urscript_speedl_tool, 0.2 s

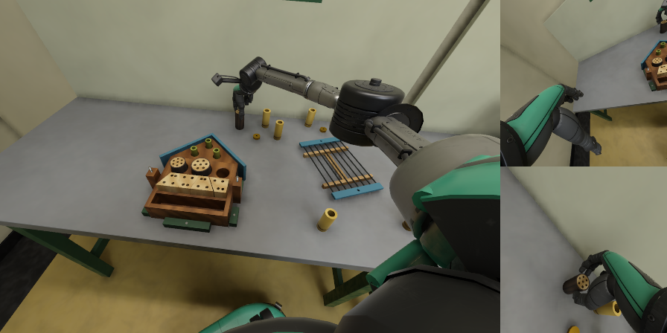R -21 430 670, -1 100 0, -24 0 97, 41, tips 15 20 124, 24 76 125, 6 76 125, -10 40 66, -21 39 60. L -464 108 90, 0 100 0, 32 0 -95, 96, tips 15 12 123, 21 -106 124, 4 -106 125, -13 -107 122, -28 -104 102. Base. Head -28 43. Camera 504, 3 74 67, 100 -4 0

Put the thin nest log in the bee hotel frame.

speedl(in_tool([0.000, 0.000, 0.000, 0.00, 0.00, 0.00]), a=5) # right
rq_move(158) # right
set_thumb([-0.004, -0.003, -0.001]) # right
set_index([0.000, -0.004, 0.000]) # right
set_middle([0.000, 0.004, 0.005]) # right
set_ring([0.000, -0.005, -0.002]) # right
set_little([-0.002, -0.005, 0.000]) # right
speedl(in_tool([0.000, 0.000, 0.000, 0.00, 0.00, 0.00]), a=5) # left
rq_move(0) # left
set_thumb([0.000, 0.000, 0.000]) # left
set_index([0.000, 0.000, 0.000]) # left
set_middle([0.000, 0.000, 0.000]) # left
set_ring([0.000, 0.000, 0.000]) # left
set_little([0.000, 0.000, 0.000]) # left
set_base([0.000, 0.000, 0.00])
set_head([0.00, 0.00])
